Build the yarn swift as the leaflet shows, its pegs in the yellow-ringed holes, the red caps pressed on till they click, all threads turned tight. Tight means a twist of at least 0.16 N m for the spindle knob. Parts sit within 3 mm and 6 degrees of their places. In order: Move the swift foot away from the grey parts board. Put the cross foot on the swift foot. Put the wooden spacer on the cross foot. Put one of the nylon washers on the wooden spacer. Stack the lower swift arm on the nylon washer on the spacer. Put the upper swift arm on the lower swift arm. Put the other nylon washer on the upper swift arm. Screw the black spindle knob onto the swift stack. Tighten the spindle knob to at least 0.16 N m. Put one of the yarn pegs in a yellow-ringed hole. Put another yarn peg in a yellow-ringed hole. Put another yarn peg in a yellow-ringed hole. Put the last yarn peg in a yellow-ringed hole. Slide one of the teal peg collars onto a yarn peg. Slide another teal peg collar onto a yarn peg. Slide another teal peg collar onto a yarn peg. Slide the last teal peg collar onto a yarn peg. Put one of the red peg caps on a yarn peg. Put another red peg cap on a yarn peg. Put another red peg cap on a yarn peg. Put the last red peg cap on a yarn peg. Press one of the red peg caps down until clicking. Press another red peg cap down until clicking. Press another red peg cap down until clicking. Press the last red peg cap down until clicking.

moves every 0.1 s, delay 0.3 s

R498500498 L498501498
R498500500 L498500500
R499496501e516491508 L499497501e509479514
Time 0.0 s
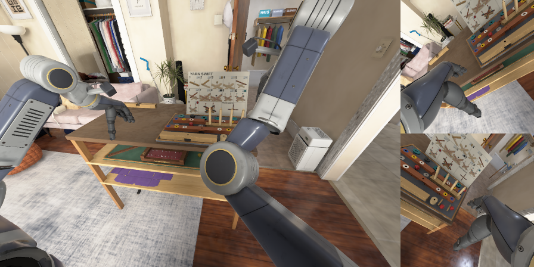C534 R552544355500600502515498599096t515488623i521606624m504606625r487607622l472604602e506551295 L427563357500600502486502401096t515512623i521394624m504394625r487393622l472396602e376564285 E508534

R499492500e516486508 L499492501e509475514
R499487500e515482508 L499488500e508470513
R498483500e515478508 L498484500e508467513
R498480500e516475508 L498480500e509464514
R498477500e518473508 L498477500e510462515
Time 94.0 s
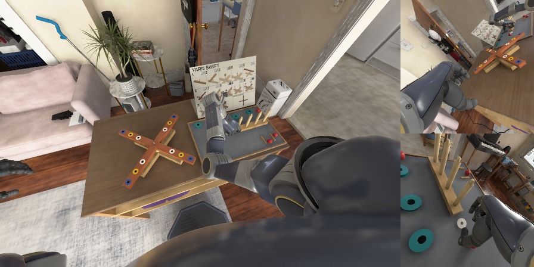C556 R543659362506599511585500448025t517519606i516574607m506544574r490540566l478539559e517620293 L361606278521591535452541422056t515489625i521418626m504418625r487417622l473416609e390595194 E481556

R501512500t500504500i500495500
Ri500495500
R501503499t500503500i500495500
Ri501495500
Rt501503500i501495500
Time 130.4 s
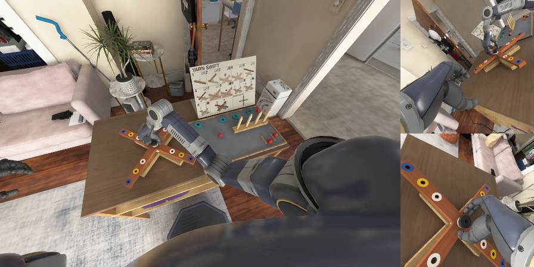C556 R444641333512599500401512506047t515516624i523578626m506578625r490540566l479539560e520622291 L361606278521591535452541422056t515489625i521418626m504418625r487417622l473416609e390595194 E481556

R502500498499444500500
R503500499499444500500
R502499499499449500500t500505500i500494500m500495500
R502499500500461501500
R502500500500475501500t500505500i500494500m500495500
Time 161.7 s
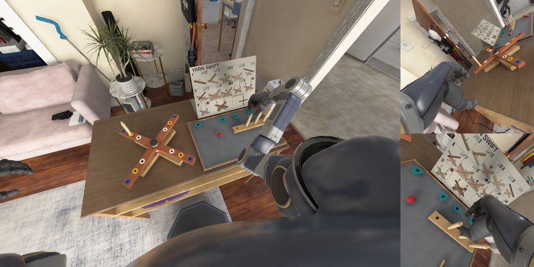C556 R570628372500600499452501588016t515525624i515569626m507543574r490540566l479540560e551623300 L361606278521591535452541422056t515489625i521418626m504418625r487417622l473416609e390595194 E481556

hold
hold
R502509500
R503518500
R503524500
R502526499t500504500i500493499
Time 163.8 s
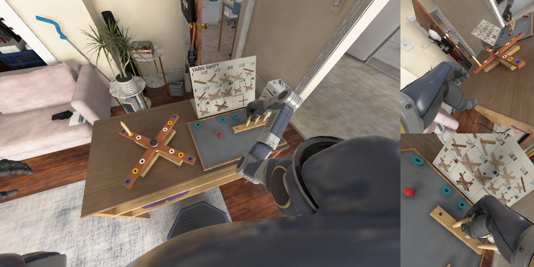C556 R570641372500600499452501588002t515533624i516557625m507543569r490540562l479540555e550626294 L361606278521591535452541422056t515489625i521418626m504418625r487417622l473416609e390595194 E481556

R484462491
R471462484m500500497r500501498l500501498
R459472477
R451484473m500501498r500501499l500501499
R447494472
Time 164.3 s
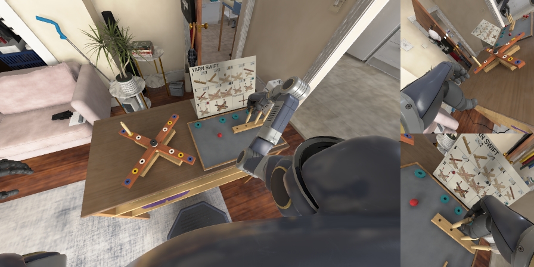C556 R565624369500600500452500588002t515533624i516557625m507544565r490541558l479540552e550624299 L361606278521591535452541422056t515489625i521418626m504418625r487417622l473416609e390595194 E481556

R447499471
R447502471r499501499
R447502472
R447502472
R448502472
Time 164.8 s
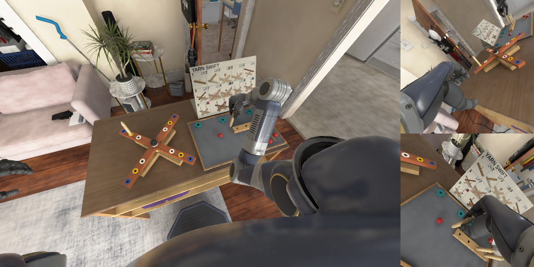C556 R537618355501600500453500588003t515533624i516557625m507545563r490542557l478541551e543628291 L361606278521591535452541422056t515489625i521418626m504418625r487417622l473416609e390595194 E481556

R448502472
R447502471
R447502471
R448502472
R448502472
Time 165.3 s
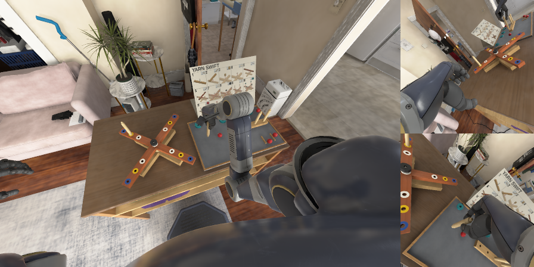C556 R507618340501600500452501588003t515533624i516557625m507545563r490543556l478541551e538632279 L361606278521591535452541422056t515489625i521418626m504418625r487417622l473416609e390595194 E481556

R447502471
R447502471e473492506
R447502471
R447502471
R448501472
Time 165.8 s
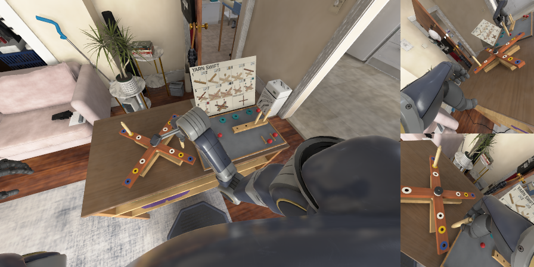C556 R477619324501600500452501588003t515533624i516557625m507545563r490543556l478541551e532631278 L361606278521591535452541422056t515489625i521418626m504418625r487417622l473416609e390595194 E481556

R448501472
R448501472
R452501474
R458501476
R468501482
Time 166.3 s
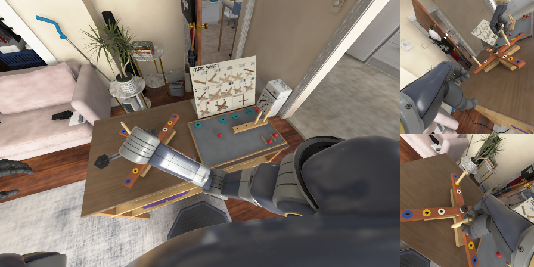C556 R448619309501600499453501588003t515533624i516557625m507545563r490543556l478541551e517625279 L361606278521591535452541422056t515489625i521418626m504418625r487417622l473416609e390595194 E481556

R479501488
R491501494
hold
hold
hold
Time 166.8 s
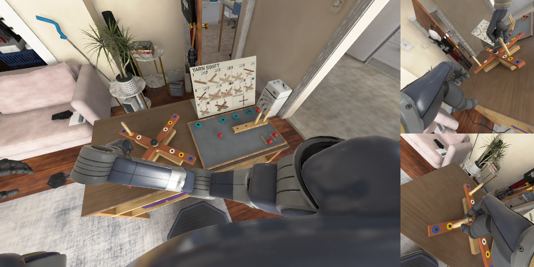C556 R429619299501600499453501588003t515533624i516557625m507545563r490543556l478541551e504618278 L362606278521591535452541422056t515489625i521418626m504418625r487417622l473416609e391595194 E481556

R502505501499500501500
R502509502499500502500
R502510502t503514496i502487495
R502509501
R502510500
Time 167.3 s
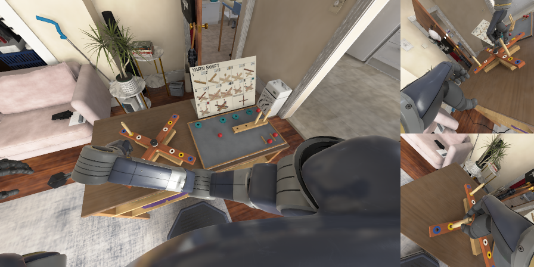C556 R429621300499600498452501588003t515533624i516557625m507545563r490543556l478541551e504618278 L362606278521591535452541422056t515489625i521418626m504418625r487417622l473416609e390595194 E481556

R501511500
R501511500
R501510500
R502507499
R502503499
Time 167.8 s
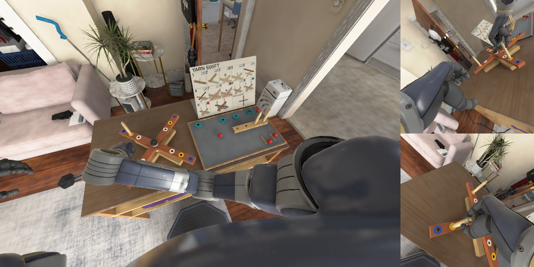C556 R429625300499600498452501588003t516533624i516557625m507545563r490543556l478541551e507621277 L362606278521591535452541422056t515489625i521418626m504418625r487417622l473416609e390595194 E481556

hold
hold
Rt501507498i501493498
Rt500501500i500499500
R501501500t500499500i500501500
Rt500497500i500502500
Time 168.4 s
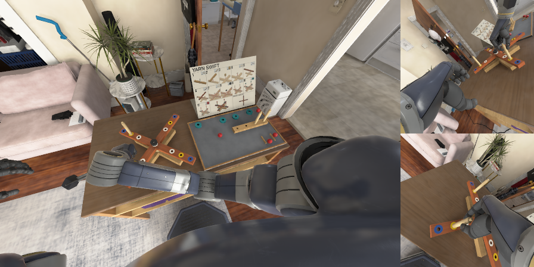C556 R429628300499600498452501588003t516533624i516557625m507545563r490543556l478541551e509622277 L362606278521591535452541422056t515489625i521418626m504418625r487417622l473416609e390595194 E481556

Rt500496500i499503500
Rt500493500i499509500m500500502r500499502l500499501
Rt500495500m500499505r500499504l500499504
Rt500498500m500499504l500499503
Rm499499507r500499506l501499505
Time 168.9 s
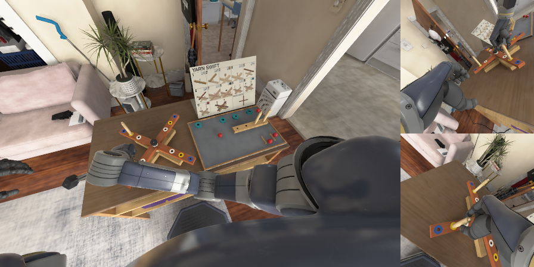C556 R429628300499600498452501588009t515529624i515561626m507545563r490542556l478541551e509622277 L362606278521591535452541422056t515489625i521418626m504418625r487417622l473416609e390595194 E481556

Rl501499504
Rm500500505r500499505l501499504
Rr500500502
Rr500500501
hold
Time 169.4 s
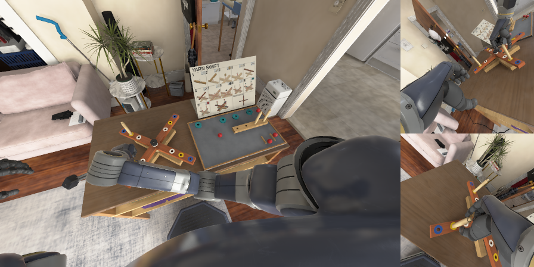C556 R429628300499600498452501588015t515525625i515569626m506543572r490540564l479539558e509622277 L362606278521591535452541422056t515489625i521418626m504418625r487417622l473416609e390595194 E481556

R501495499
R501486499
R502473500
R505459501
R514454506
R529458513
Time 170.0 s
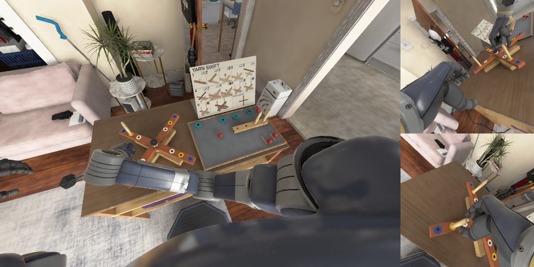C556 R429625300499600498452501588016t515525625i515569626m507543574r490540566l479539559e507621277 L362606278521591535452541422056t515489625i521418626m504418625r487417622l473416609e390595194 E481556

R542471520e495497498
R551487524e501507480
R556501525e508511479
R557508526e514512490
R556512527e517511500
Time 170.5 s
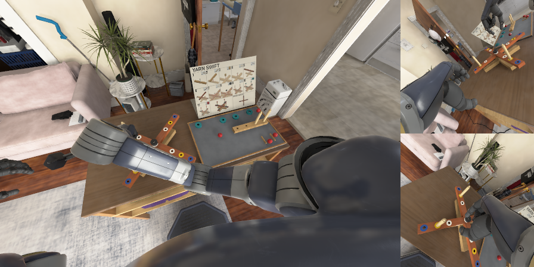C556 R440604306498600498453500588015t515525625i515569626m507543574r490540566l479539559e502616280 L362606278521591535452541422056t515489625i521418626m504418625r487417622l473416609e391595194 E481556

R555513527e518510505
R555512527
R555511526
R555511526500500499500
R555511526
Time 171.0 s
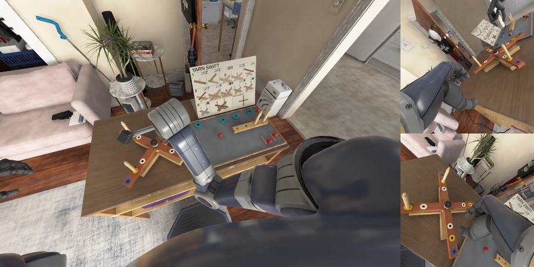C556 R470607320498600498452501588015t515525625i515569626m507543574r490540566l479539559e512624274 L361606278521591535452541422056t515489625i521418626m504418625r487417622l473416609e390595194 E481556

R555512526
R555512526
R555511526
R555511526501500499500
R555511526
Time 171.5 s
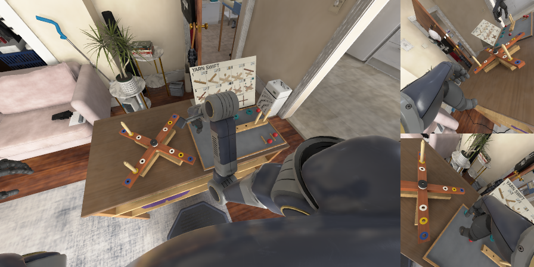C556 R500612335499600498452501588015t515525625i515569626m507543574r490540566l479539559e523629278 L361606278521591535452541422056t515489625i521418626m504418625r487417622l473416609e390595194 E481556

R555511526e503492525
R555511526
R554511526
R555511526
R555511526
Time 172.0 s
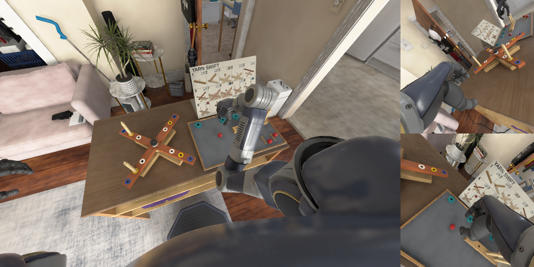C556 R530618350499600499452501588015t515525625i515569626m507543574r490540566l479539559e529628286 L361606278521591535452541422056t515489625i521418626m504418625r487417622l473416609e390595194 E481556

R555511526
R555511526
R553511525501501499500e521482529
R549510523
R539508518501500499500
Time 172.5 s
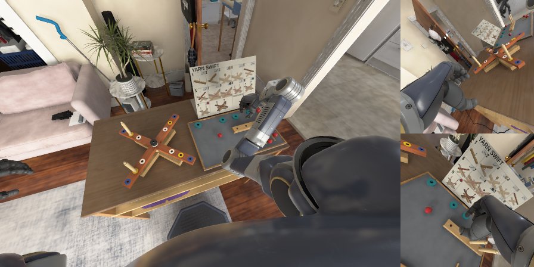C556 R559623364499600498452501588015t515525625i515569626m507543574r490540566l479539559e537622300 L361606278521591535452541422056t515489625i521418626m504418625r487417622l473416609e390595194 E481556

R528505513
R516503508
R506502502
R501501500
hold
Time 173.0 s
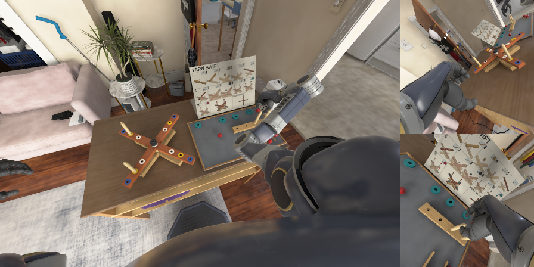C556 R582628376499600499452500588015t515525625i515569626m507543574r490540566l479539559e548614311 L361606278521591535452541422056t515489625i521418626m504418625r487417622l473416609e390595194 E481556

hold
R501501499
R501502499
R502509499
R503518500
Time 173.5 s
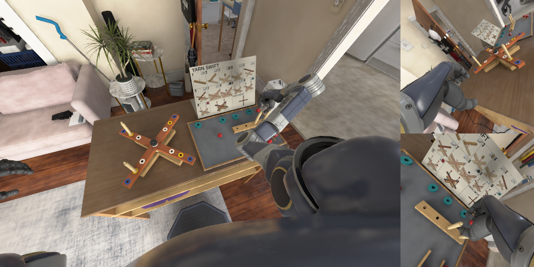C556 R584628377500600500452500588015t515525625i515569626m507543574r490540566l479539559e550614312 L361606278521591535452541422056t515489625i521418626m504418625r487417622l473416609e390595194 E481556

R502524500
R501526500t500505500i501494500
R501522499i501493500
R500516499t500505500i501493500
R500508499t499505500i500493500
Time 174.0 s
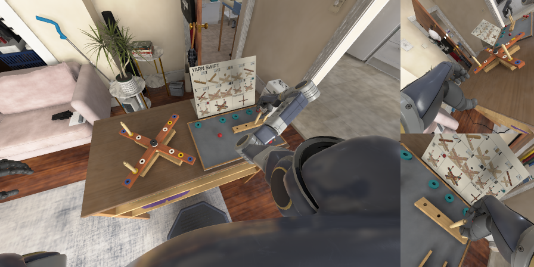C556 R585636377500600499452501588015t515526625i515568626m507543574r490540566l479539559e549616310 L361606278521591535452541422056t515489625i521418626m504418625r487417622l473416609e390595194 E481556

Rt499505500i500493500
Rt500505500i501493500
Rt501504499i501494498
Rt501509496i502489495m500500498r500500498l500501498
Rt502515494i503485493m500500497r500500497l501500497
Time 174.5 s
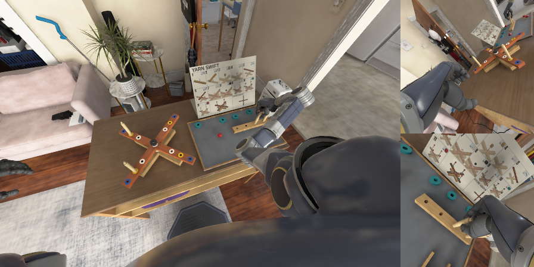C556 R585641377500600500452500588004t515532625i516559627m507543574r490540566l479539559e549618307 L361606278521591535452541422056t515489625i521418626m504418625r487417622l473416609e390595194 E481556

Ri502486494m500500497r500500497l501500497
Rt502515496m500500497r500500497l501500498
R501500500m500500497r500500497l500500498
R501495500m500500497l500500498
R501488499m500500497r500501497l500501498
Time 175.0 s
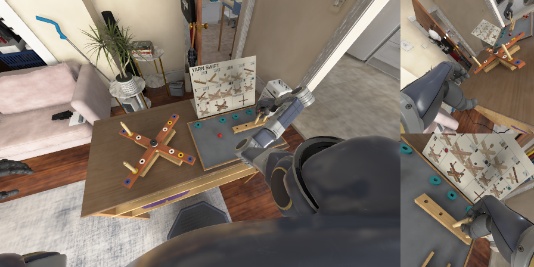C556 R585641377500600500452500588002t515533624i516557625m507543571r490540562l479539556e549618307 L361606278521591535452541422056t515489625i521418626m504418625r487417622l473416609e390595194 E481556

R499478499
R496470499m500500497r500501497l500501498
R484464498e493487514
R471462497
R457470496m500501498r500501499l500501499
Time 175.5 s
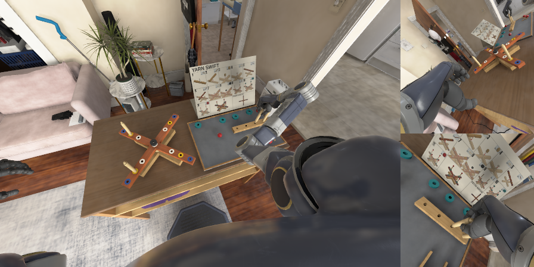C556 R584634377500600500453500588002t515533624i516557625m507544566r490541558l479540553e549617309 L361606278521591535452541422056t515489625i521418626m504418625r487417622l473416609e390595194 E481556

R448481496
R444492495
R443498495
R443501495
R443502495e474504486
